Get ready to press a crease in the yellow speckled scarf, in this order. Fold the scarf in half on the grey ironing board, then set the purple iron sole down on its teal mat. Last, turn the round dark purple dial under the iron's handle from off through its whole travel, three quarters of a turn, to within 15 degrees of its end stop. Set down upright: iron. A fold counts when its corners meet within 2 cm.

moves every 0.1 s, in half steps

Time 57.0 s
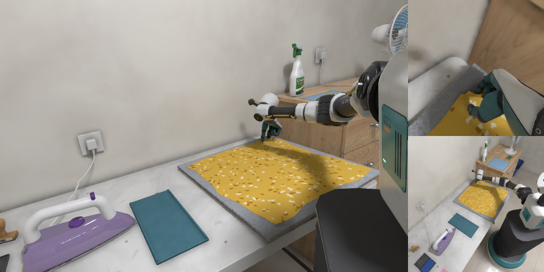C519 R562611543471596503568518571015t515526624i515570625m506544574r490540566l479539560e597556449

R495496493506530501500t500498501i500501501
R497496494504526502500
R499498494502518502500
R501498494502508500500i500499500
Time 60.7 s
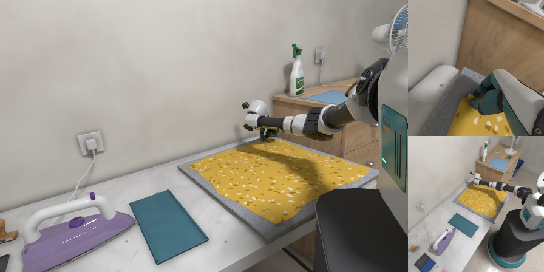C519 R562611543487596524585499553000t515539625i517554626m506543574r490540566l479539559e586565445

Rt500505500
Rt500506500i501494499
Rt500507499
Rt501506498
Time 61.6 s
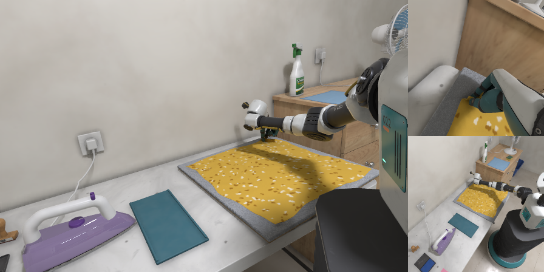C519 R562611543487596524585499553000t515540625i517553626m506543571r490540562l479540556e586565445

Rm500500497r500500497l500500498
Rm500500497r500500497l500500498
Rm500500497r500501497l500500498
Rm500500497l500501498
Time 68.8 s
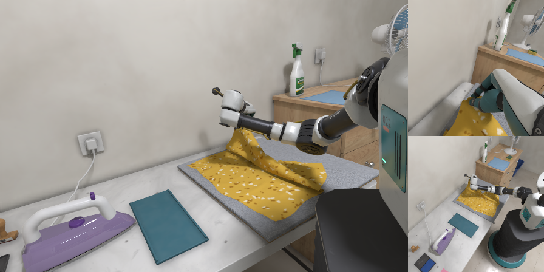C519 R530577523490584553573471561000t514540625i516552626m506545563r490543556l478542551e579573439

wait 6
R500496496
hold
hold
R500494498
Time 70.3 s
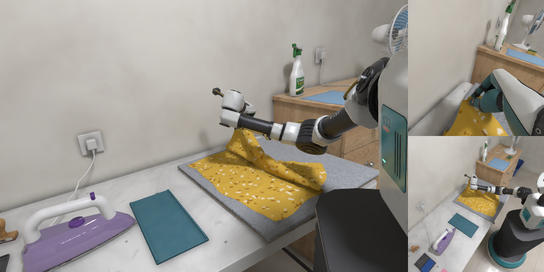C519 R530578523490584553573470561000t514540625i516552626m506545563r490543556l478542551e578573439

R455516472497494506500
R447520467497494508500
R441524462495492508500
R439528464495492508500
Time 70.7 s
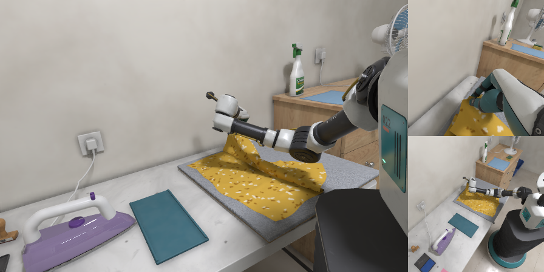C519 R519582517484585550572475565000t514540625i516552626m506545563r490543556l478542551e571578434

R441534466493490507500
R443538468493490507500
R445542471491490505500
R444542473491490505500
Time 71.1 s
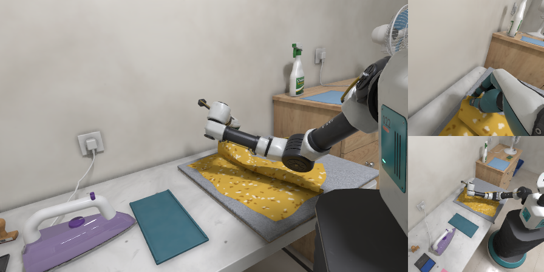C519 R508590511477586545568481570000t514540625i516552626m506545563r490543556l478542551e563582428

R444544475489490507500
R446544477489490509500
R446544479491490509500
R448540481491490507500
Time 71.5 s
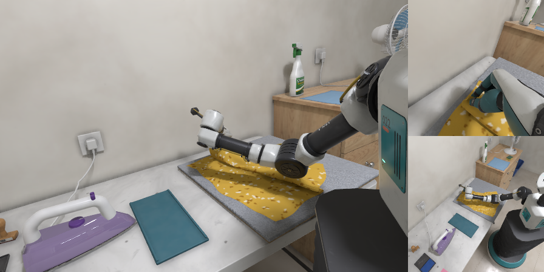C519 R497600506471588537564489576000t514540625i516552626m506545563r490543556l478542551e557583423

R453534483493492507500
R461526486493492507500
R469520489493494507500
R477514492495494506500
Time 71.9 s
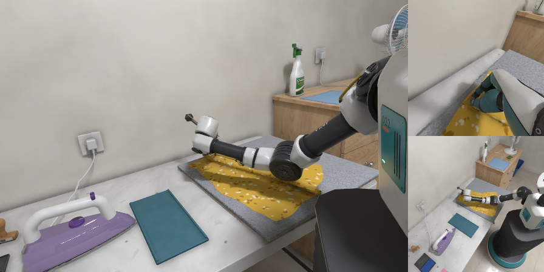C519 R488606504465588531561496579000t514540625i516552626m506545563r490543556l478542551e552583420

R487508493
hold
hold
hold
hold
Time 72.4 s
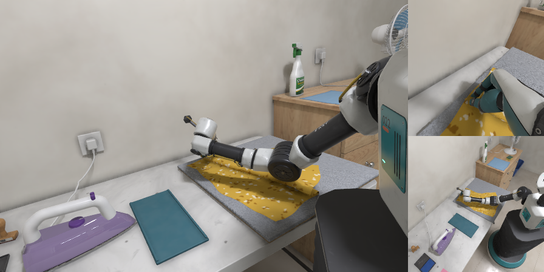C519 R486608503464588530560498580000t514540625i516552626m506545563r490543556l478542551e551583419

hold
hold
R502494498
hold
hold
R502496498
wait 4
R492502497492502501500
R482508496486504501500
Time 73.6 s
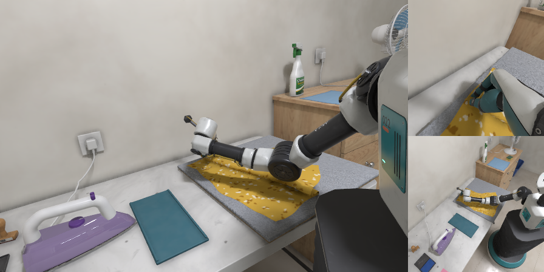C519 R486608503464589529560499580000t514540625i516552626m506545563r490543556l478542551e551582419

R474510496482504500500
R475510494484502500500t505534483
R483504492488502501500t504526488i505476488m500500502r500499502l500499501
R491498491t502510495i502492496m500499506r500499503l500499503
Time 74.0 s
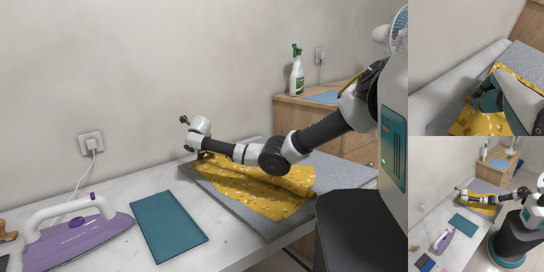C519 R481611502464591520561507579000t514540625i516553626m506545563r490543556l478541551e544577419

R497496490t501495499i499507500m500497509r500498508l501498507
R497494492t501496500i499505500m500499508r500498507l501499504
R497494492t501490500i498510500m500500506
R497492494t500493500i499506500m500500502r500500502l500500502
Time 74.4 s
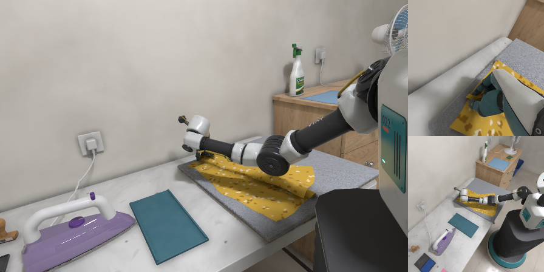C519 R481610501464591519562508578000t515537624i516558626m506543572r490540564l479540557e543577419

R497492492t500493500i499507500m500501501r500500502
R499486494t500495500
R503468492t500494500i500506500l500500501
R507448493
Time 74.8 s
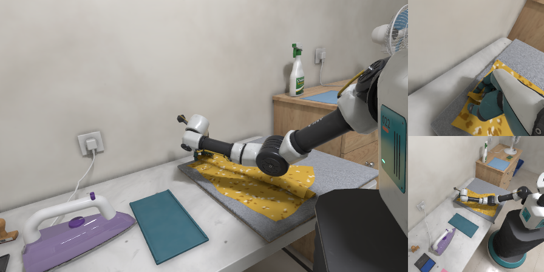C519 R480608500464591519562508578013t515527624i515566626m507544574r490540566l478540559e543577418

R511438493
R511440493
R507460495
hold
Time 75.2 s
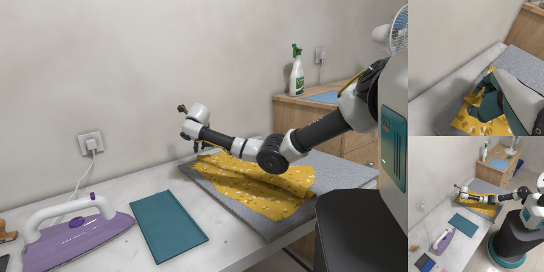C519 R481598499464591519562508578016t515525624i515569626m507544574r490540566l478540559e543576420

hold
R502496498
hold
R502492498
R502484498e500486500
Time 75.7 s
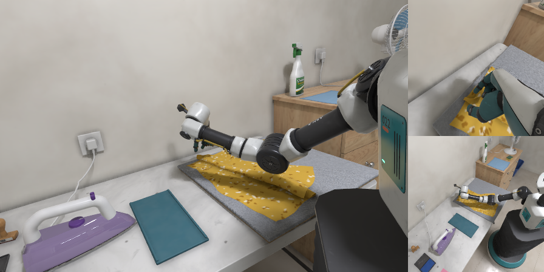C519 R481598499464591519562508578016t515525624i515569626m507544574r490540566l478540559e543576420

R502468498e500470500
R502454498502500502500e500452498
R500444496e500442496
R500438496e498436496
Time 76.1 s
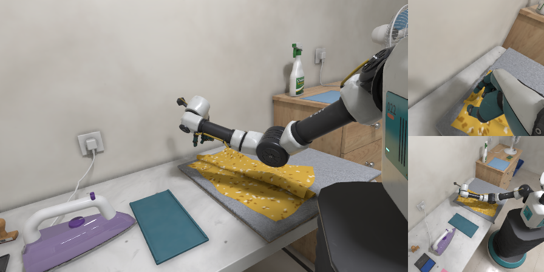C519 R481591499463591520562508578016t515525624i515569626m507544574r490540566l478540559e543569420

R500440496e496436498
R502446498e498438498
R502452498e498440496
R502450498e498440496
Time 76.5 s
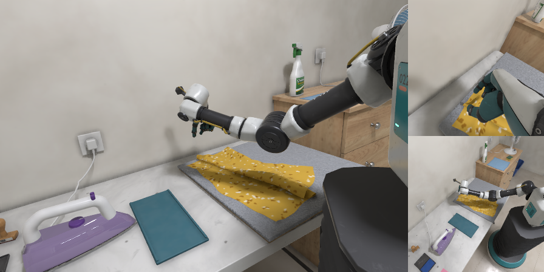C519 R481581499463591520562508578017t515525624i515569626m507544574r490540566l478540559e543557419

R500450496e498440496
R500448496e498440498
R500452496e498442498
R502454498e500444498
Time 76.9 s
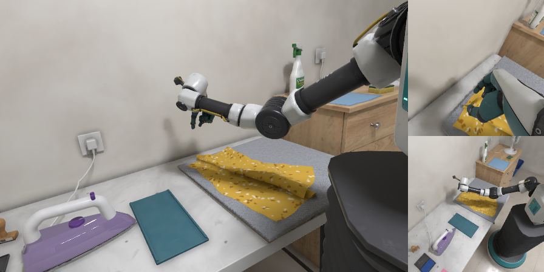C519 R481571499463591520562508578017t515525624i515569626m507544574r490540566l478540559e543546418

R502454498e500444498
R502452498e500442498
R502450496e498442498
R502448496e498440498
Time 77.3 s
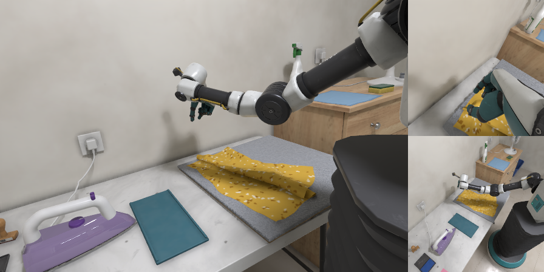C519 R481563499463591520562508578017t515525624i515569626m507544574r490540566l478540559e543536417

R502448496e498440500
R502452496e498442500
R502458496e498444498
R502468496500500498500e498452498
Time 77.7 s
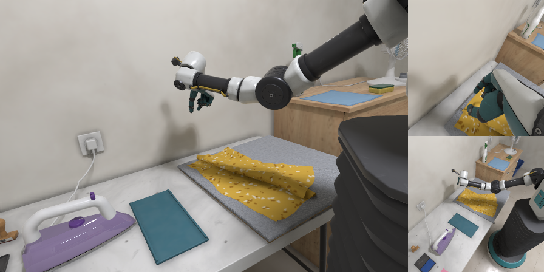C519 R481555499463591520562508578017t515525624i515569626m507544574r490540566l478540559e543525417

Re498468500
hold
R502496498
hold
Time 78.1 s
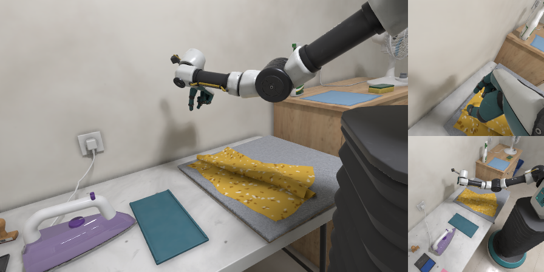C519 R481553499464591520562507578017t515525624i515569626m507544574r490540566l478540559e543521416

hold
hold
R521500492502504502500t500498500i500502500
R543510488502508502500
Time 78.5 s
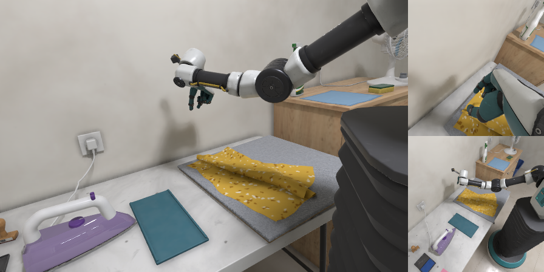C519 R482552499464591520562507578017t515525624i515569626m507544574r490540566l478540559e544522416

R572524481504514502500t500498500i500502500
R589526474506516503500
R604532464508516503500
R610534458508514501500
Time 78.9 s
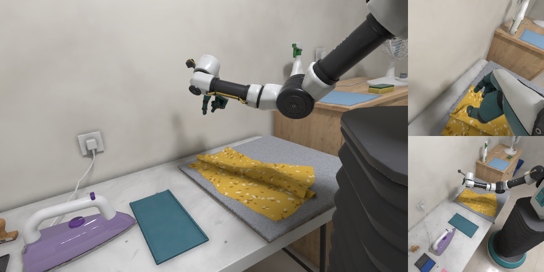C519 R498558495464590527569506572020t515523624i515571626m507544574r490540566l478540559e560536416

R613538457506512501500
R613540457504510498500
R609542456502508498500
R609544456502506496500
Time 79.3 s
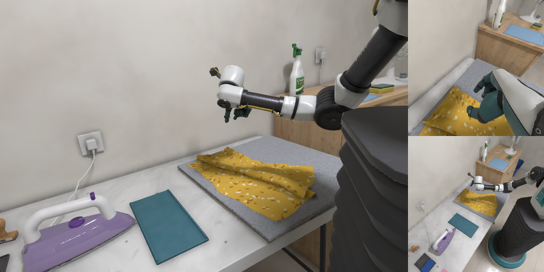C519 R519566488467588533574503567020t515523624i515571626m507544574r490540566l478540559e584544416

R607548458498506496500
R607552458497506494500
R605554458495506493500
R602554460493506491500
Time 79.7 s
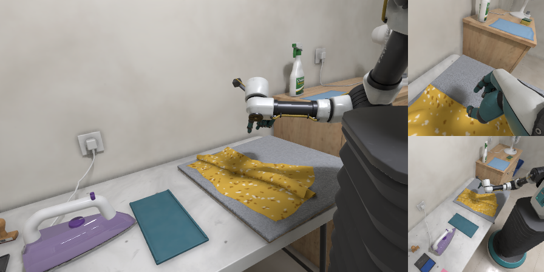C519 R540577480471590533577502564020t515523624i515571626m507544574r490540566l478540559e608544417

R600556461491508491500
R600558461487510491500
R598562461485512492500
R596562463484512494500
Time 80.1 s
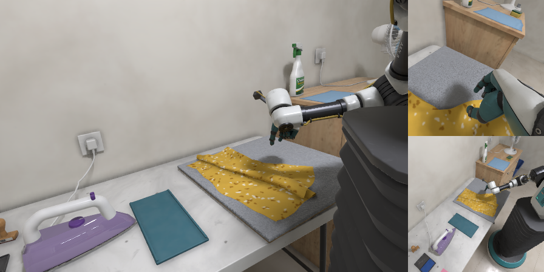C519 R558587474477593528580502560020t515523624i515571626m507544574r490540566l478540559e626536418

R588558464486514497500
R582552466486514497500
R571544469486514497500
R561534476488512497500
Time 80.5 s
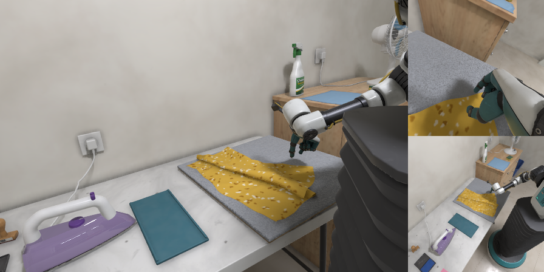C519 R577600466481596521586505551020t515523624i515571626m507544574r490540566l478540559e637529419

R548526481492510497500
R536518483494508497500
R519508490
hold
